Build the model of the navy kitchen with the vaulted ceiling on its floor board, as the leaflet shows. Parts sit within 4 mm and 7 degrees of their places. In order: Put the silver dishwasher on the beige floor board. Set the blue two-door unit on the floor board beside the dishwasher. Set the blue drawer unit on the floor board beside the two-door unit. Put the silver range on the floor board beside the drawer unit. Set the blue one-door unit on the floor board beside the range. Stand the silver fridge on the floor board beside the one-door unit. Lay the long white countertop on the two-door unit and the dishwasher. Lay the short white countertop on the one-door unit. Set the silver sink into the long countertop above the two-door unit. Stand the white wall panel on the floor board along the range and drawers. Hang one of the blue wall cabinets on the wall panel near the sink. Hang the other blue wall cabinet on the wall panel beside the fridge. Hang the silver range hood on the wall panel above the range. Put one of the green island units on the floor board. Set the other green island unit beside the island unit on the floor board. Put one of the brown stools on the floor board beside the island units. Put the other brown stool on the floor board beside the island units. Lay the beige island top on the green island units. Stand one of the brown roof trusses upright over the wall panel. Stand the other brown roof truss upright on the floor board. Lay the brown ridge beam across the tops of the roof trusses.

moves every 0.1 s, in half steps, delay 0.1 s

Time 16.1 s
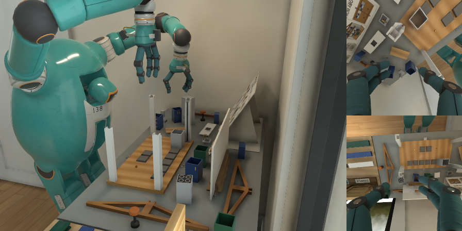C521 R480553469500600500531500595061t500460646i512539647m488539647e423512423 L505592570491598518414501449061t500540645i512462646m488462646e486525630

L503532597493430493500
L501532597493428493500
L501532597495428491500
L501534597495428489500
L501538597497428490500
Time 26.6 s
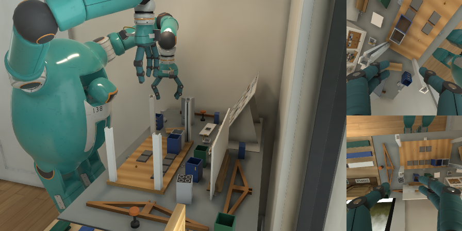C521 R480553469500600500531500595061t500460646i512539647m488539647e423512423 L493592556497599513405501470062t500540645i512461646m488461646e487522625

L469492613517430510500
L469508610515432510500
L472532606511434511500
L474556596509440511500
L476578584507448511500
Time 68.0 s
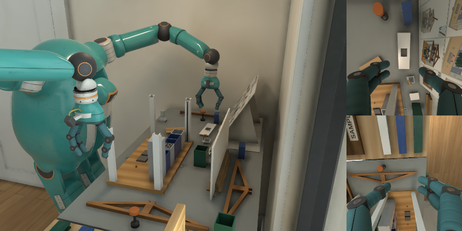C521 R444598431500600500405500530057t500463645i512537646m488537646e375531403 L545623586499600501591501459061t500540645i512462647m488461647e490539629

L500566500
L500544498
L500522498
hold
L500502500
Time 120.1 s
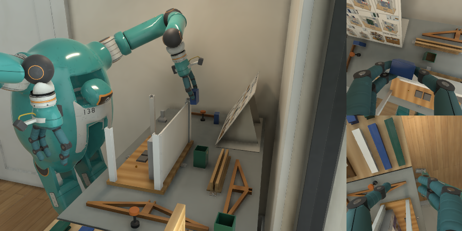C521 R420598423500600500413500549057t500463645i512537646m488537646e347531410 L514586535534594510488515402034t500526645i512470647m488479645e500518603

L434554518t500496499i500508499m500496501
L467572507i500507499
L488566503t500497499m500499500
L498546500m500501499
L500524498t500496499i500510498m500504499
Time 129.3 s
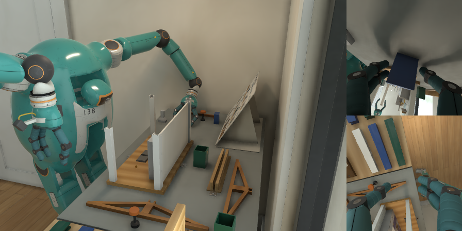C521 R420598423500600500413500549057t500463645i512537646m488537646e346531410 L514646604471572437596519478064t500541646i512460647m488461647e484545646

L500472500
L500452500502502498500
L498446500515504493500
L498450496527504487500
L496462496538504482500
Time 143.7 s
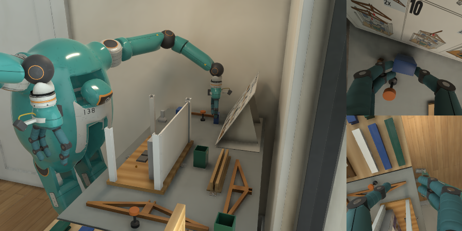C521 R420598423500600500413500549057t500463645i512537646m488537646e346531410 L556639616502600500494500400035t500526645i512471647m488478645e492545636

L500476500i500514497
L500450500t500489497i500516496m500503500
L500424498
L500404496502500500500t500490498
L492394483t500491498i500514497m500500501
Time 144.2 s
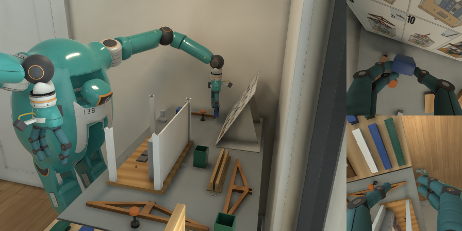C521 R420598423500600500413500549057t500463645i512537646m488537646e346531410 L556623616502600500494500400032t500525644i512470647m488483644e488539639

L481396464500502500500t500492499i500513498m500498501
L469406445t500494499i500512498m500497501
L461418428t500495499i500511498m500497501
L456430417t500497499i500509498m500496501e496474496
L454434411500502500500t500498499i500508498m500496500
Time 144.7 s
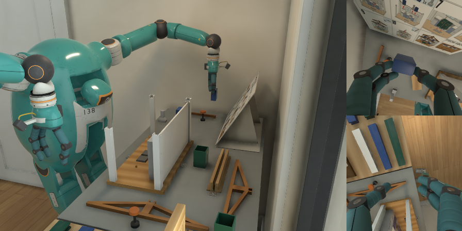C521 R420598423500600500413500549057t500463645i512537646m488537646e346531410 L547599600502600500493500400034t500526645i512471647m488479645e484532641

L452442411t500499500i500507499m500496501
L451446409t500497499i500509498
L449450407500502502500t500493499i500510498m500501500
L447454402t500491498i500511498m500503499
L447460400
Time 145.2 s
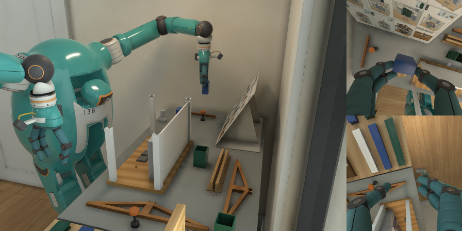C521 R420598423500600500413500549057t500463645i512537646m488537646e346531410 L533584574502600500492500400036t500527646i512472647m488477646e488528635

L447466400i500510498e529480451
L446476400t500494498i500510498e530478443
L444486398500502502500t500495499i500509498m500499501e530480437
L444494396t500496499i500508498
L444500396498502500500m500498500
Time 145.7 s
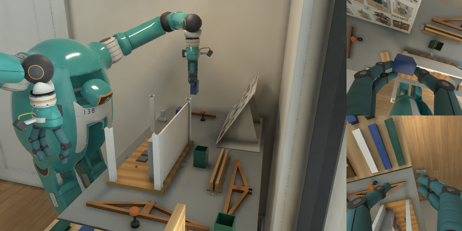C521 R420598423500600500413500549057t500463645i512537646m488537646e346531410 L518579547502600500491500400035t500527646i512471647m488478646e496523619

L444504394498502500500t500496499m500499500
L444504396t500497499i500507498m500499500
L444506396t500496499i500508498e517488405
L444508396t500494499i500509498m500501500e512488401
L444510396498502502500t500492498i500510498m500502500e506494398
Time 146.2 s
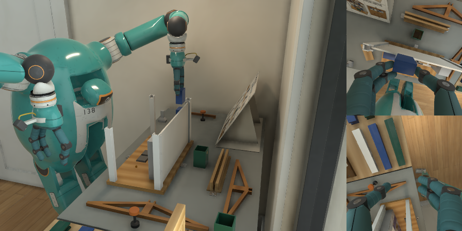C521 R420598423500600500413500549057t500463645i512537646m488537646e346531410 L502580518502600500490500401036t500528646i512472647m488477646e502520593

L446516398t500491498e502500396
L447518400498502500500t500492498
L449534407t500494498i500509498
L462550432t500495499i500508498m500499500
L480568462t500496499m500498500
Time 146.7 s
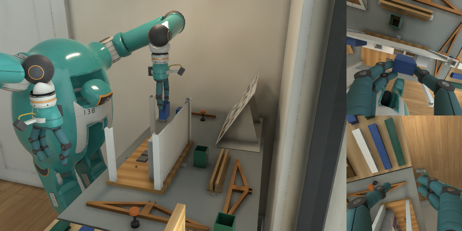C521 R420598423500600500413500549057t500463645i512537646m488537646e346531410 L489588493501600500489500401035t500527645i512472647m488479646e501523567

L491566485i500507498
L498550498
L500528500t500495499i500509498
L500514500t500493498i500510498m500501499
Lm500502499
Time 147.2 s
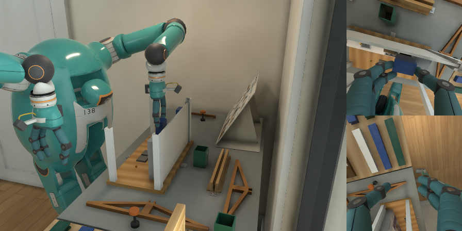C521 R420598423500600500413500549057t500463645i512537646m488537646e346531410 L488600491501600499489499401036t500527646i512472647m488477646e502529564

Lt500492498
Li500511498
Lm500501500
hold
hold
L511506495500500498500t500494499i500510498
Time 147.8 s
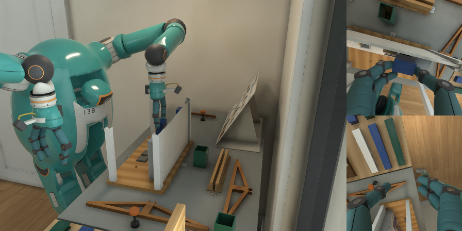C521 R420598423500600500413500549057t500463645i512537646m488537646e346531410 L488600491501600499489499401034t500527645i512471647m488479645e502529564

L519512490498498496500i500509498m500499501
L513514491498498496500
L504510496500498498500t500495498
L500512500t500495499i500508498m500499500
L500514500t500496499m500499500
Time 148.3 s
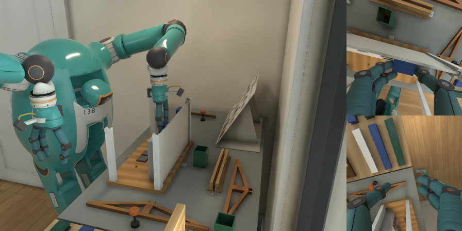C521 R420598423500600500413500549057t500463645i512537646m488537646e346531410 L490602489504600499490499401035t500527645i512471647m488478646e502530562

L500512500
L500508500t500495499i500509498
Lt500494499
Lm500501500
hold
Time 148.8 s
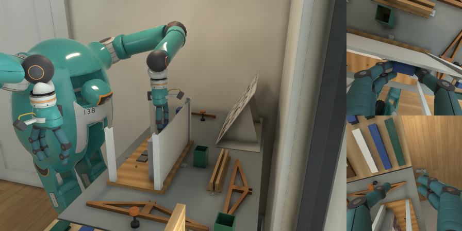C521 R420598423500600500413500549057t500463645i512537646m488537646e346531410 L490605489504600499490499401035t500527646i512472647m488478646e503531562

hold
Li500508499
R500496500 Lt500496499i500506499m500499500
R500478500 Lt500499500i500502500
R504460498 Lt500501500i500499500
R523458494 L500500500t500502500i500498500m500498500
R548464487 L500494500t500503500i500497500m500496500
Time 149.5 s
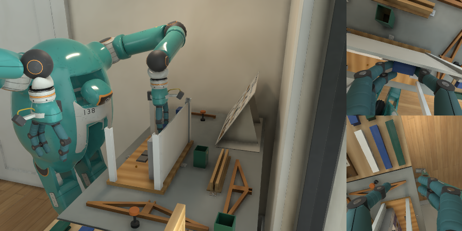C521 R421592423500600500413500549057t500463645i512537646m488537646e348530409 L490605489504600499490499401038t500528646i512470647m488477646e503531562

R572480479 L500474500t500504500i500496500m500495500
R589494475 L502450500t500507500i500494500m500491501
R589500475 L502440500t500505500i500497500m500492501
R577502477 L500446500i500499499
R560502482e556502500 L500466500m500496500
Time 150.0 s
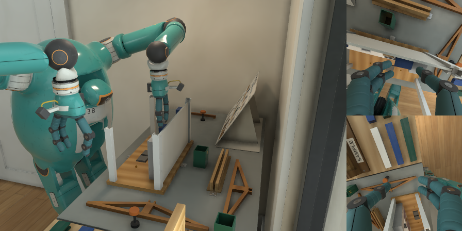C521 R441589417500600501413499549057t500463645i512537646m488537646e369535405 L490594489504600499490499401051t500535646i512465647m488468647e501526564

R546502486e542500502 Lm500498500
R527500493 L500500500
hold
hold
hold
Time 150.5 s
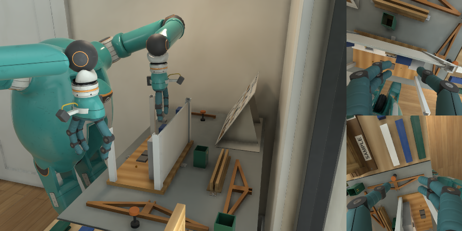C521 R449589414500600500413500549057t500463645i512537646m488537646e375535405 L490592489504600499490499401052t500535646i512466646m488466647e501525564

hold
hold
R500502500
L502500498
R500502500
hold
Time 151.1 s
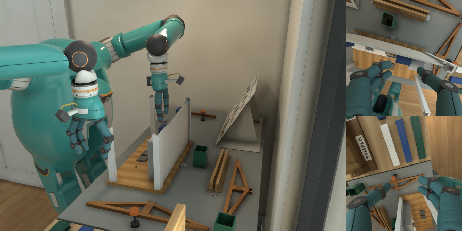C521 R449589415500600500413500549057t500463645i512537646m488537646e375535405 L491592489504600499490499401052t500535646i512466646m488466647e501525564

hold
hold
B500500503
B500500512
B500500525
B500500538
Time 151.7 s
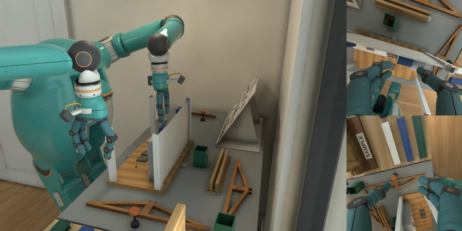C521 R454589417500600500411500546057t500463645i512537646m488537646e380535405 L492592493504600499493499400052t500535646i512466646m488466647e500525567

B500500550
B500501559
B499501566
B499500571
B500500575
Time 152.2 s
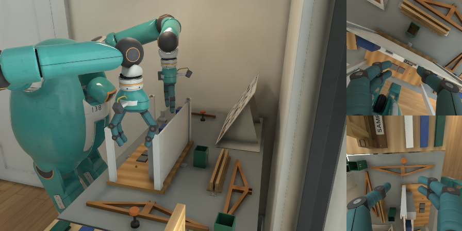C521 R480589434500600500403500524057t500463645i512537646m488537646e410535405 L500592517504600500516499401052t500535646i512466646m488466647e490525591

B500501575
B500501574
B499500568
B499500561
B500500552
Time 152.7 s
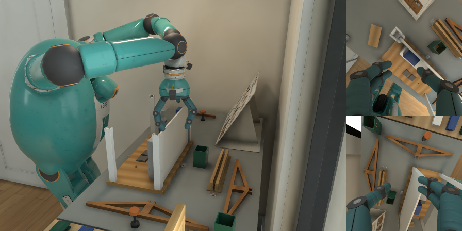C521 R504589460500600500400500498057t500463645i512537646m488537646e445535415 L502592546504600501542499409052t500535646i512466646m488466647e473525615

B500500543
B500500531
B500500518
L498500500
hold
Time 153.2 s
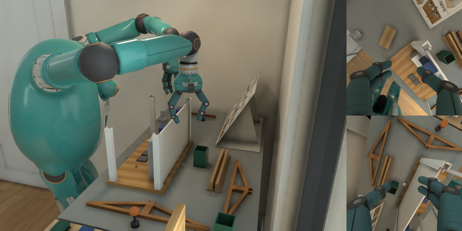C521 R512589472500600500401500488057t500463645i512537646m488537646e457535420 L500592557504600501551499414052t500535646i512466646m488466647e465525623

hold
hold
hold
L494500516500494498500t500493500i500506500m500507500
L489508533500488498500t500497500i500501500m500501500
L484522557500476500500t500494499i500504500m500504500
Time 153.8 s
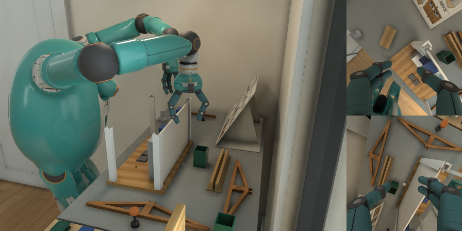C521 R512589472500600500401500488057t500463645i512537646m488537646e457535420 L500592558505600501553499415047t500533646i512468646m488468647e464525626

L483534575500466502500t500496500i500503500m500503500
L481536591498460502500t500494500i500505500m500505500
L478536598498458502500t500495500i500505500m500505500
L476534602500456502500t500496500i500505500m500505500
L476532604500454502500i500505500m500504500e445504571
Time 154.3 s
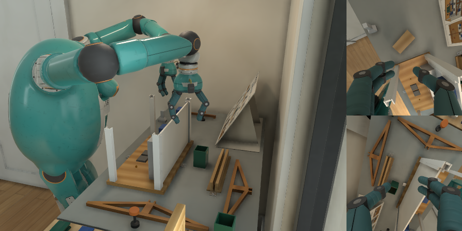C521 R512589472500600500401500488057t500463645i512537646m488537646e457535420 L495601581503600501579498438035t500526646i512473646m488473647e453528646

L476532602500454502500t500493498i500504499m500505499
L478534602500456500500t500499500i500502500m500502500
L478536600500456500500t500501500
L478538596500458502500
L482544583500464502500
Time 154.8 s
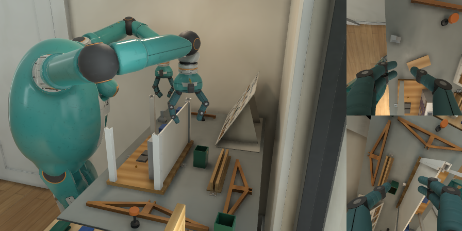C521 R512589472500600500401500488057t500463645i512537646m488537646e457535420 L489610610502600502597499476029t500523645i512477646m488477647e437531663

L488548561500472500500
L493548533500484500500
L497540510e504510500
L500526500
L502512498
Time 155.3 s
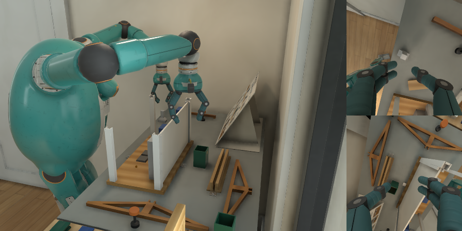C521 R512589472500600500401500488057t500463645i512537646m488537646e457535420 L486622621501600501600499493030t500524645i512477646m488477647e434535666

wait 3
L500500500
hold
L498504500
L498506500
hold
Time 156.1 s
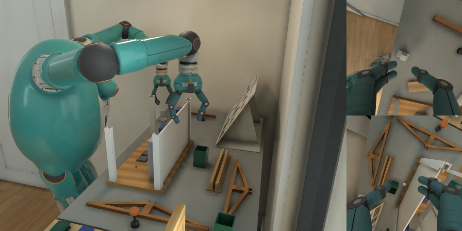C521 R512589472500600500401500488057t500463645i512537646m488537646e457535420 L486624621501600502600499493030t500524645i512477646m488477647e434536666

hold
hold
L498520502
L496540504498500500500
L496550504
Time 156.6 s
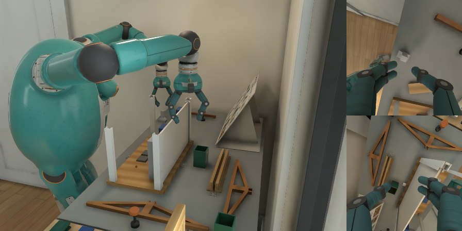C521 R511589472500600500401500488057t500463645i512537646m488537646e457535420 L486628621501600501600499493030t500524645i512477646m488477647e435538666

L498546504
L498538502
L500528500
L500514500
L500504500
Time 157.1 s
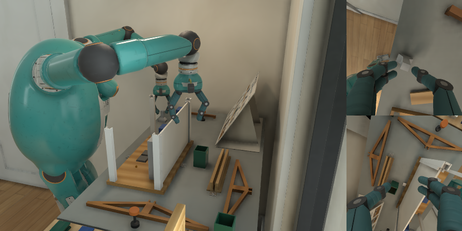C521 R512589472500600500401500488057t500463645i512537646m488537646e457535420 L486637622501600501600499493030t500524645i512477646m488477647e437542665

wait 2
Lt500492500i500508500m500509500
Lt500498500i500501500m500501500
Lt500494498i500505499m500505498
Lt500495500i500505500m500506500
Lt500496500i500504500m500505500
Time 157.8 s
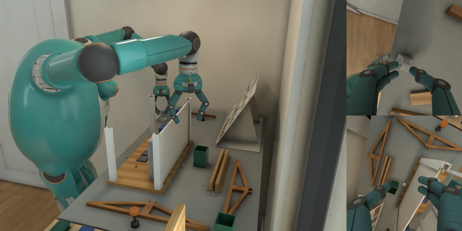C521 R512589472500600500401500488057t500463645i512537646m488537646e457535420 L486637622501600501600499493020t500519645i512481646m488482646e437542665

Li500504501
Lt500496500i500504500m500504500
Lt500497499i500503499m500503499
Lt500491496i500507497m500507497
Lt500486494i500511495m500510496
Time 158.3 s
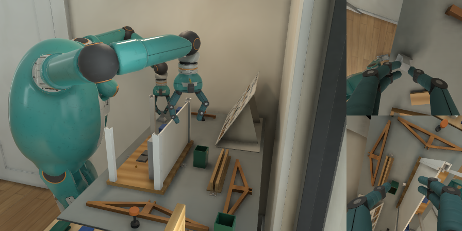C521 R512589472500600500401500488057t500463645i512537646m488537646e457535420 L486637622501600501600499493011t500515645i512485647m488488646e437542665

L500486500t500487494i500512495m500509496
L500462500t500488495i500514495
L500432500i500516494m500504499
L500408500t500490496m500502500e476454504
L501394486500506502500e482448496
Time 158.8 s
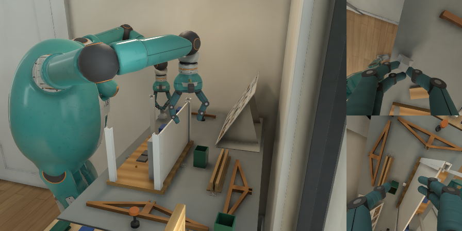C521 R512589472500600500401500488057t500463645i512537646m488537646e457535420 L486626622501600501600499493003t500511643i512483647m488498642e433536667

L504390462500514502500i500517493
L506400438500522500500
L506410416500530500500
L505422404502534500500
L508430398502536500500t500491497i500516494
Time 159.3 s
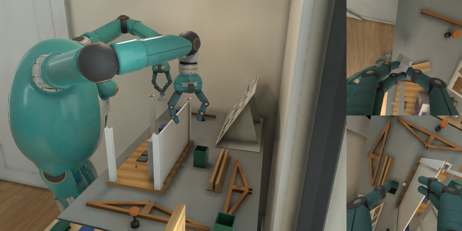C521 R512589472500600500401500488057t500463645i512537646m488537646e457535420 L486599606501600500597499474003t500511644i512484647m488499642e438525659

L508438394500538502500e556466437
L509440390498540502500t500492497e557466427
L507448386500540500500m500499501
L507454384500542500500t500493497i500513495m500498501
L508466382498542500500t500494498i500512496
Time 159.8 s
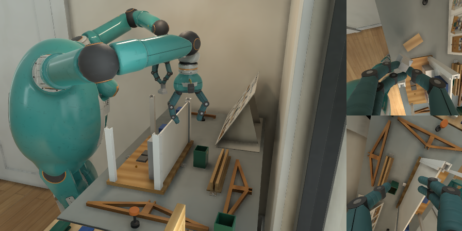C521 R512589472500600500401500488057t500463645i512537646m488537646e457535420 L488583576501600501581500441003t500511644i512484647m488498643e454518639

L510482378498544500500m500498501
L510498374498544500500t500495498i500514495e549500394
L508508374500544500500m500498501
L508514378500544498500t500495498i500511496
L508518376498544498500t500495498
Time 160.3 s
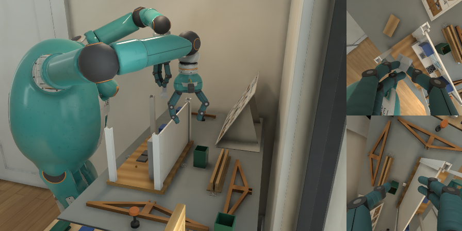C521 R512589472500600500401500488057t500463645i512537646m488537646e457535420 L490581542501600501550500413005t500512645i512484647m488496644e466519610

L510522378498544500500i500511496m500499500
L510524376498544500500
L507530386498540498500
L506536398498536498500
L505540428498526498500t500493498i500512496m500501500
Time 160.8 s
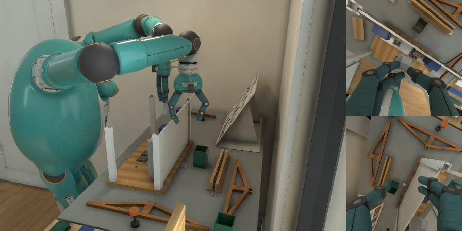C521 R512589472500600500401500488057t500463645i512537646m488537646e457535420 L492588510501600500512500401006t500512645i512484647m488495644e468528579

L503544466
L503538492498502500500i500513496
L502522500t500493497i500511496
Lt500495498i500510497m500499501
L500502500t500496498i500509497m500498501
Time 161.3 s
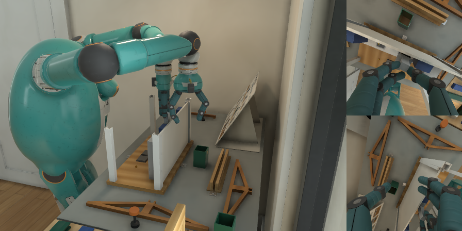C521 R512589472500600500401500488057t500463645i512537646m488537646e457535420 L492596503501600499504499400005t500512645i512484647m488496644e468533574

Lt500497499
Lt500497499i500508497m500498501
Lt500497499m500498501
L500500500
Lt500497499i500507498
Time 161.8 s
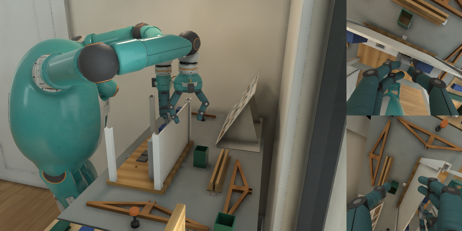C521 R512589472500600500401500488057t500463645i512537646m488537646e457535420 L492597503501600499504499400007t500514646i512485647m488493645e468533575

Lm500499500
hold
hold
hold
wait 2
L511506493502494498500
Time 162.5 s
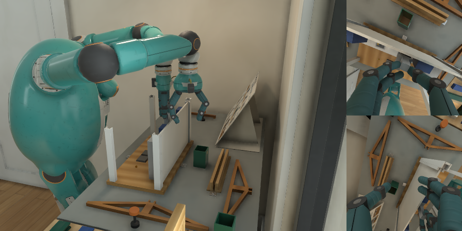C521 R512589472500600500401500488057t500463645i512537646m488537646e457535420 L492597503501600499504499400008t500514646i512485647m488492645e468533575

L519514488502490498500
L513516489500492500500
L506514497
L502512500
L500512500
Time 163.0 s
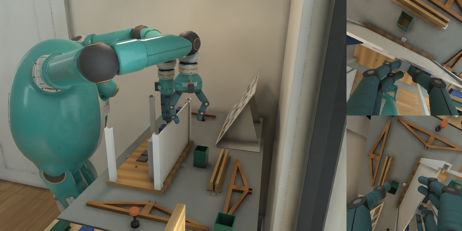C521 R512589472500600500401500488057t500463645i512537646m488537646e457535420 L495600501501600500510500400008t500514646i512485647m488492645e467536571

L500512500
L500510500
hold
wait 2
Rt500497501i500502501m500502501 Lt500498499i500503499
Lt500500499i500501500
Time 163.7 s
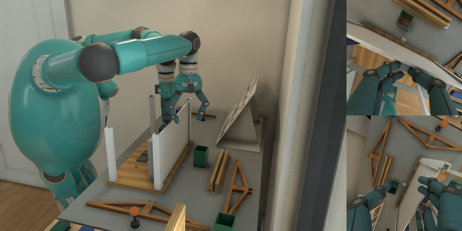C521 R512589472500600500401500488057t500463645i512537646m488537646e457535420 L495602501501600500509500400008t500514646i512485647m488492645e468537571

Ri500502500 Lt500502500i500498500m500498500
Rt500499500 Lt500503500i500497500m500497500
Lt500504500i500496499m500495500
Lt500505500i500495500m500492501
Lt500505500i500498500m500492501
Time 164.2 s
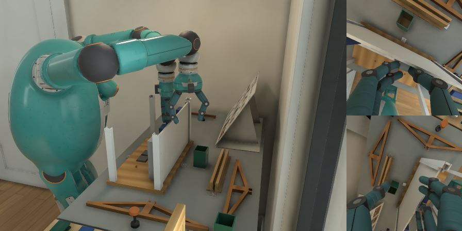C521 R511589472500600500401500488062t500460646i512539646m488539647e457535420 L495602501501600500509500400015t500517645i512481647m488489645e468537571

hold
Lt500504500i500501499
Lm500498500
L500498498
Lt500503501
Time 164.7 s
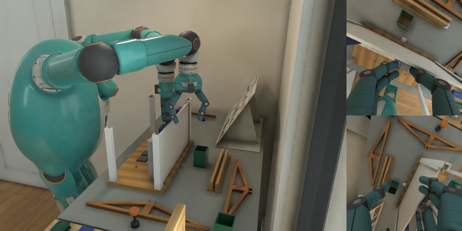C521 R511589472500600500401500488062t500460646i512539646m488539647e457535420 L495602502501600500509500400022t500520645i512481646m488482646e468537571

L502484498t500503501
L502464500
L498454518
L493458550t500499500
R501504506500502500500 L490470581t500498500
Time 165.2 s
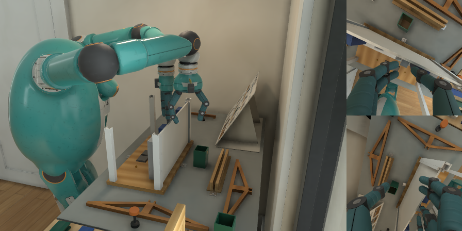C521 R512589472500600500401500488062t500460646i512539646m488539647e457535420 L495594504502600500509500400025t500523646i512481646m488481646e468531577

R506514519500506498500 L490484604
R515530536500514498500 L487494615t500498500e505476615
R525546557500522500500 L486498617
R533554574500530500500 L486498619
R538556586500534500500 L486500617
